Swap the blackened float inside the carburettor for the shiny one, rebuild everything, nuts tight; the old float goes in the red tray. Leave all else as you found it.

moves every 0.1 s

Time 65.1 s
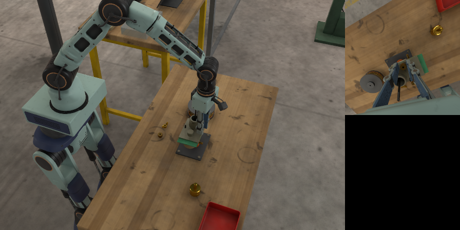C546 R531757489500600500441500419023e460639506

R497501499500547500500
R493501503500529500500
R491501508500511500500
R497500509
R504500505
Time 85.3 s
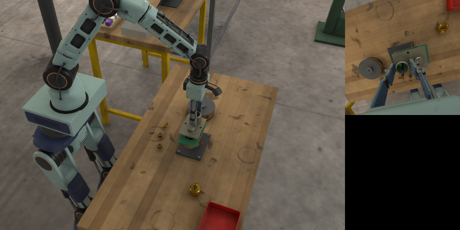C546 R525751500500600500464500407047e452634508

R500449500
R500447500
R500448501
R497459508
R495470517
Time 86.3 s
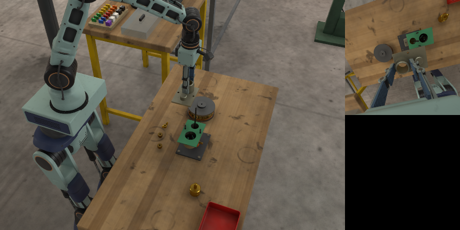C546 R517731523500600500464500407047e437625515

R486532539
R486534537
R488534535
R489536534
R489537532
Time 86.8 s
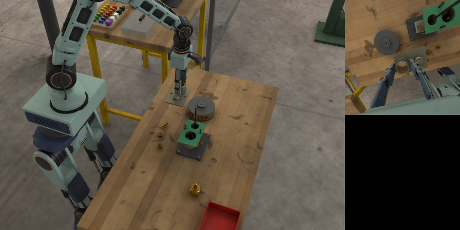C546 R510751543500600500464500407047e442628522

R489539530
R490540528
R490543525
R492544522
R494540515
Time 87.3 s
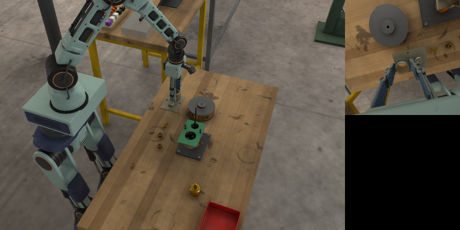C546 R506775557500600500465500407047e453637531

R496536509
R498526504
R500517501
R500508499
R500504499
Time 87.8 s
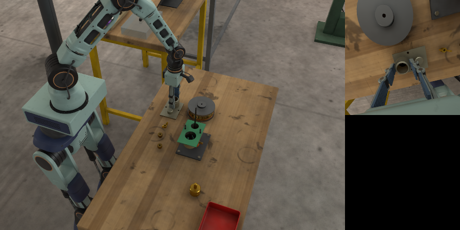C546 R505786558500600500464500407048e460644536

hold
R500501500
hold
hold
R500499500
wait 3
R500500500500500500511
hold
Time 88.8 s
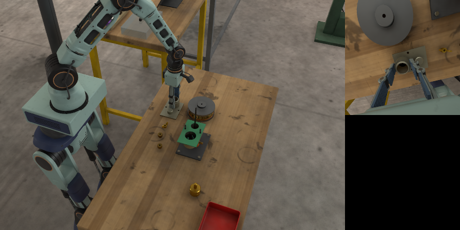C546 R505786558500600500464500407050e460644536

hold
hold
R500495500
R500482500
R500469497
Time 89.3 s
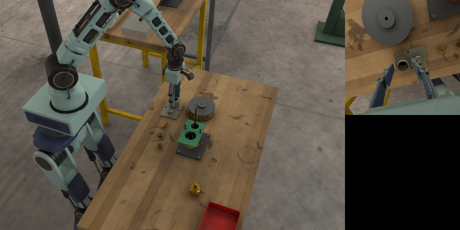C546 R505781558500600500464500407059e458642535

R501461491
R503458483
R506457475
R507457468500500500470
R508457464
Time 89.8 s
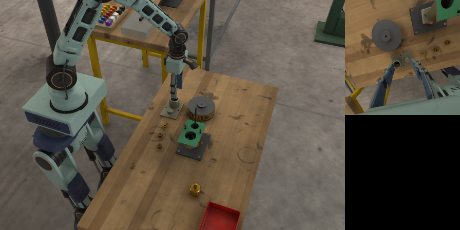C546 R507758546501600501464501407053e446631525

R508459463499500501500
R509461462
R509463460
R509464458
R509466457500500500500
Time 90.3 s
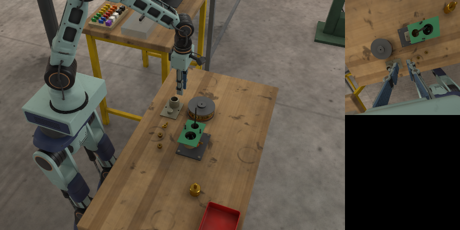C546 R512737524500600500464500407029e436625516

R510470456
R511474453
R511481451
R511492450
R511509452
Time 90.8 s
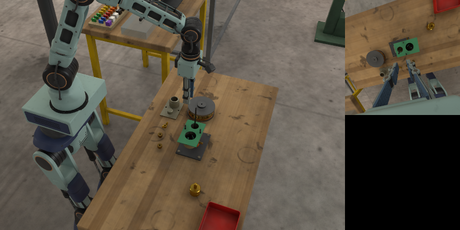C546 R518727498500600501464501407029e436625509

R509527459
R506542471
R503546484
R501540494
R500528499
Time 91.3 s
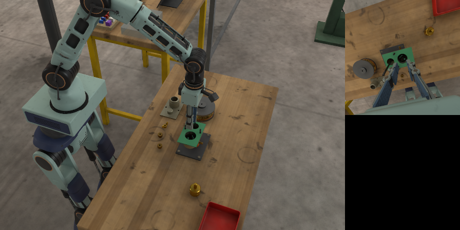C546 R520747487500600500464500407029e447631504

R500513500
R500504500
hold
hold
R500511500
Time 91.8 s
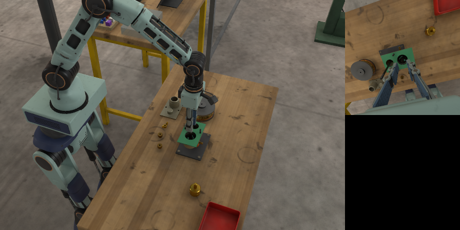C546 R520750487500600500464500407029e449632503

R500522500
R500527500
R500524500
R499514500
hold
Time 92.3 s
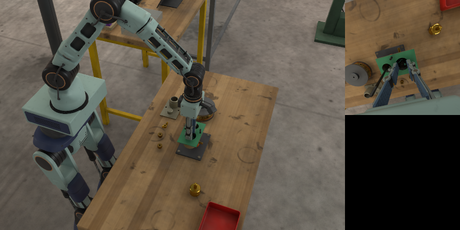C546 R520761487500600500464500407029e454636502

R500500500
R500500500500500500479
hold
hold
hold
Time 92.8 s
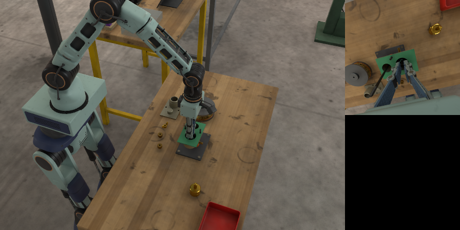C546 R520761487500600500464500407011e454636502

hold
hold
R500500500500500500496
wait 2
R501485500
R501470500
R500462500
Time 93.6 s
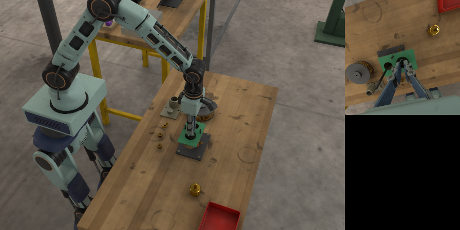C546 R521755487500600500464500407011e451633503

R500464497
R504474483
R507487468500501500500
R510499455500502500500
R512505448500503500500
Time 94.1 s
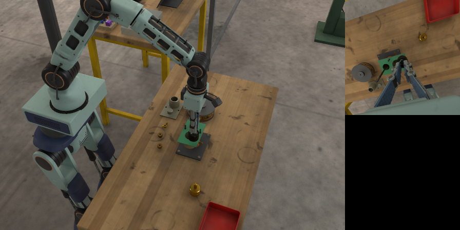C546 R523743475500600500463500407011e449633499

R512509446500503500500
R512511446500503500500
R512512447499503499500
R512514448499503499500
R512515448499503499500
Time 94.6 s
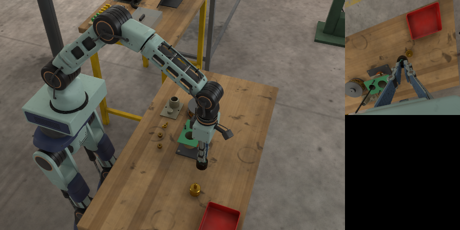C546 R530749446499600500458500409011e460645485

R512516448500503499500
R511516449500503499500
R511517449499503499500
R512519450499503500500
R512521452499503500500
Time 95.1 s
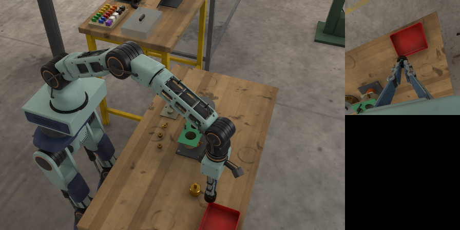C546 R536758418499600501453500412011e468667468

R509521461
R506517473
R504508487
hold
R501499500
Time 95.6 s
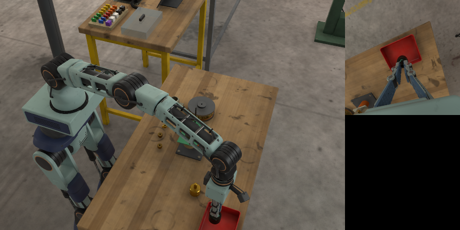C546 R539766406500600500451500413011e471685460

hold
R500502500
R500510500
R500518500
R501523500
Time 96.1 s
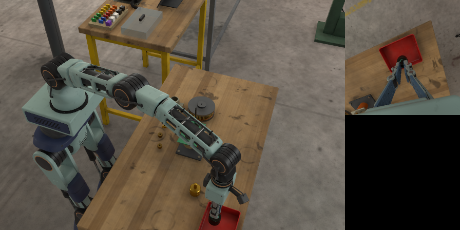C546 R539768406500600500451500413011e471686460

R501523500
R500520500
R500513500
R500507500
hold
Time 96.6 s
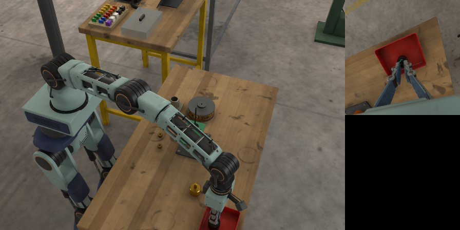C546 R539778406500600500451500413011e472690460

hold
R500500500
hold
hold
hold
R500500500500500500517
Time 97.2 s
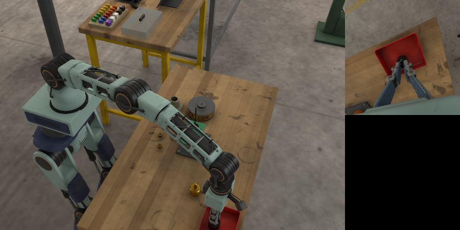C546 R539778406500600500451500413011e472690460

hold
hold
hold
R500495500
R500484500
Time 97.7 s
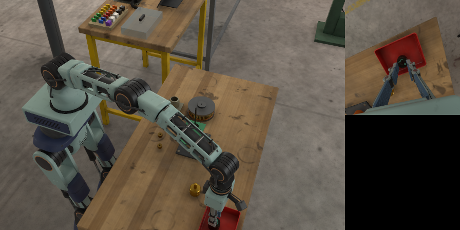C546 R539777406500600500451500413028e472689460

R498473506
R492470520500499500500
R485473535500498500500
R480482545500498500500
R477491549501498500500
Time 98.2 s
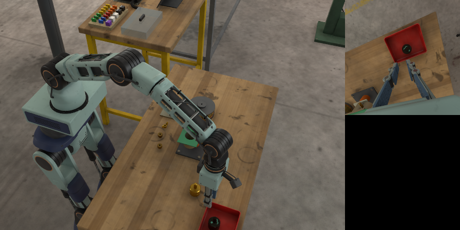C546 R534764419501600499453500412028e467664469

R476499550501497501500
R478504546
R484510535501498501500
R490512522
R495508510
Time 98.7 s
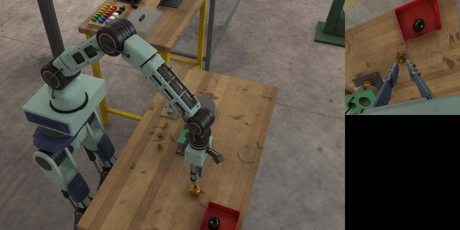C546 R524766439501600500457500410028e462649480

hold
hold
hold
R500501500
hold
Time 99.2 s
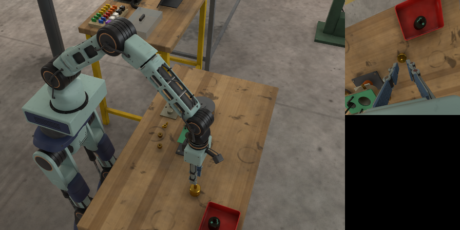C546 R523767440500600500457501410028e462649480

R500501500
hold
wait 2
R502512500
R503523500
R503527500
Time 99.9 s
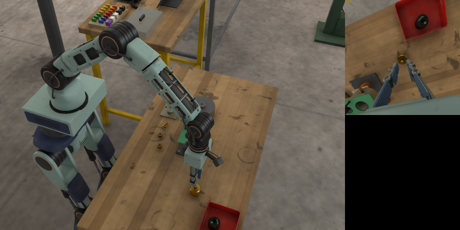C546 R524773440500600501457501410028e464652479

R501523500499500500500
R499514500
R500505500
hold
R500500500500500500479
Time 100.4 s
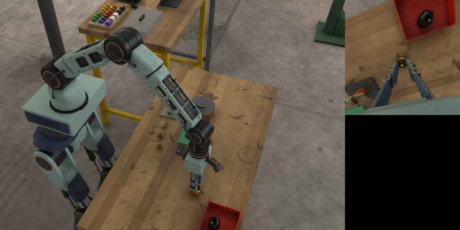C546 R524779440500600500457500410028e466656478

hold
hold
hold
hold
hold
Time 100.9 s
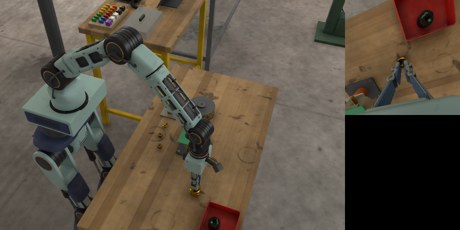C546 R524779440500600500457500410011e466655478

R500500500500500500496
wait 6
R500499500
hold
hold
hold
R500487502
R499473506
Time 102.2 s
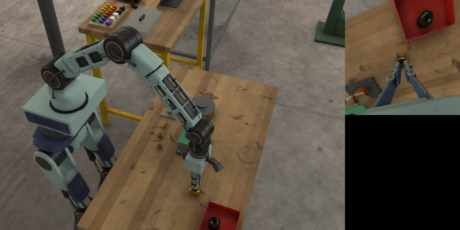C546 R524779440500600500457500410011e465654478

R498463516500499500500
R498460526500498500500
R499460533500498501500
R498462536501498501500
R497465538501498501500
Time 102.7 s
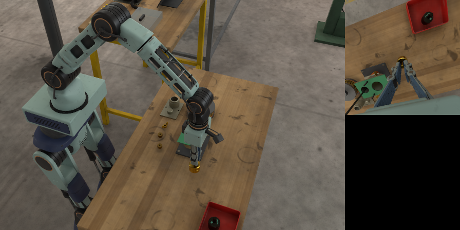C546 R523758452500600499459499409011e457641489

R497467539500498500500
R497469541500498500500
R497471542501498501500
R497476543501498501500
R497485541500498501500
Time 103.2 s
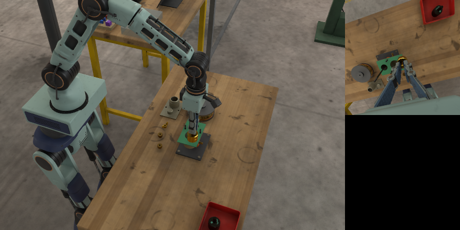C546 R521740477500600500463500407011e447631500

R498500532500498500500
R499514521
R500523509
R500524502
R500514499
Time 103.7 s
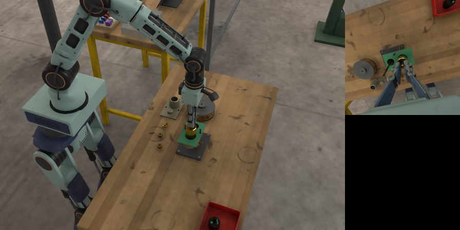C546 R521747487500600500465500407011e448631503

R499505499
hold
hold
hold
R501500500
R500502500
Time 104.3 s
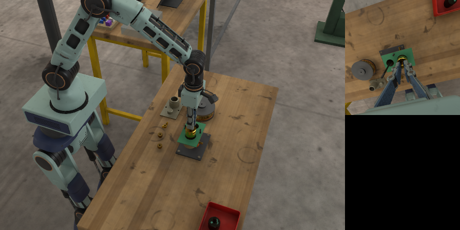C546 R521748487500600500464500407011e448631503

R500504501
R500505500
R500505500
R500505500
R500505500
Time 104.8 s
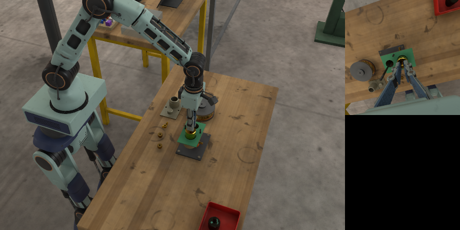C546 R521751487500600500464500407011e449632503

R500505500
R500505500
R500505500
R500505500
R500505500
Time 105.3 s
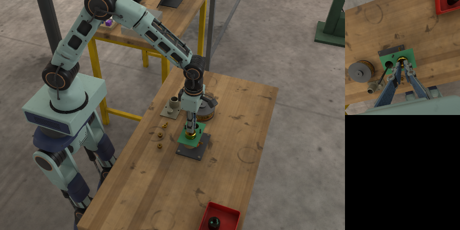C546 R521754487500600500464500407011e451633503

R500505500
R500505500
R500505500
R500505500
R500506500
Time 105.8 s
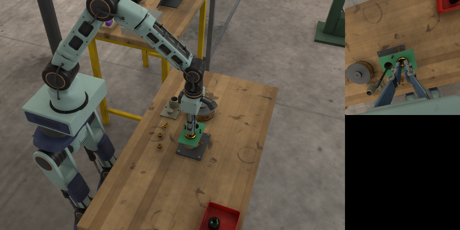C546 R521756487500600500464500407011e452634503

R500506500
R500505500
R500504500
R499505500
R499505500
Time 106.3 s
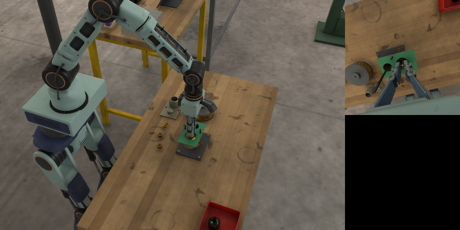C546 R521759487500600500465500407011e453635502

R500505500
R501505500
hold
hold
hold
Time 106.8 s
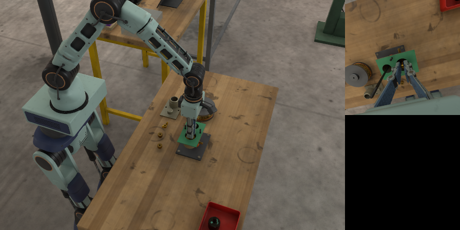C546 R521761487500600500464500407011e454636502

R499500500500500500517
hold
R500500500
hold
R500498500
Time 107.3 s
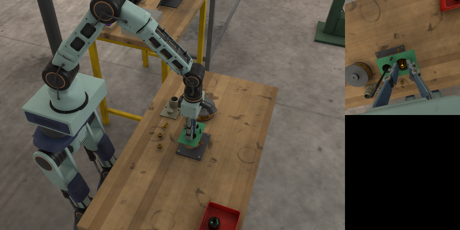C546 R521761487500600500464500407028e454636502

R500485500
R500469501
R500456503
R499448507
R497447514
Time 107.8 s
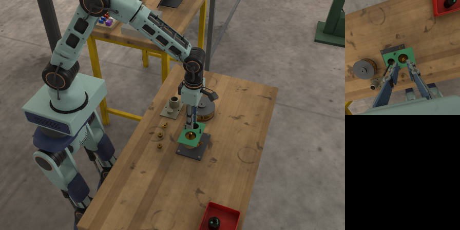C546 R520743488501600500465500407028e446630504

R495451522
R493461534
R492471544500500501530
R490486551
R489499553
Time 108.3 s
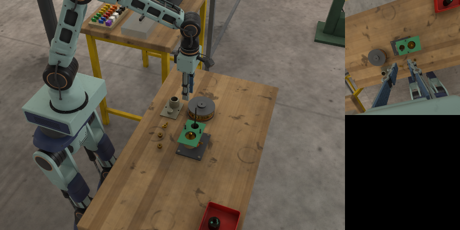C546 R516725508500600499464499407040e434624511

R489511552
R489519551
R490525549
R491529546
R490534544
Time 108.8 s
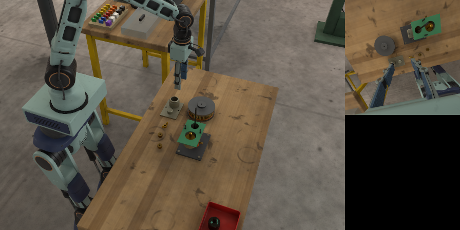C546 R510735535500600499464499407058e435624518

R491536540
R492539536
R493544534
R494546528
R495546522
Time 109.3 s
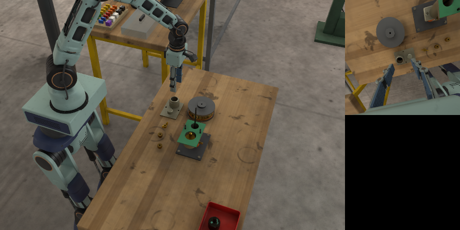C546 R506758554500600499464499407058e446631527

R497541514
R499532507
R500516502
R499505500
hold
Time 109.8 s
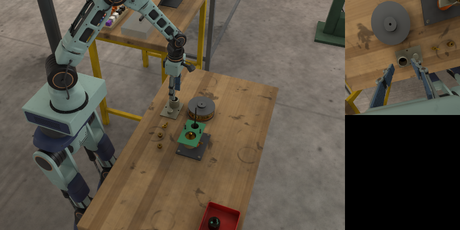C546 R505772558500600500464500407058e453637532

hold
R500508500
R500517500
R500523499
R500523500
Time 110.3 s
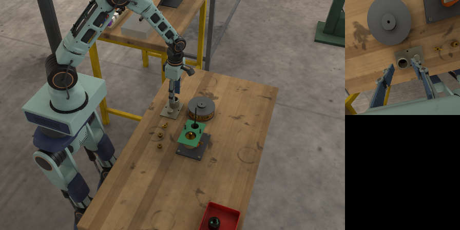C546 R505778558500600500464500407058e457640533

R499520500
R500517500500501500500
R500510500
R500504500
hold
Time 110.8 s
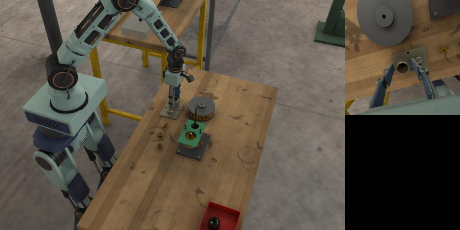C546 R505786558500600500464500407058e461644535

R500500500500500500480
hold
hold
hold
hold
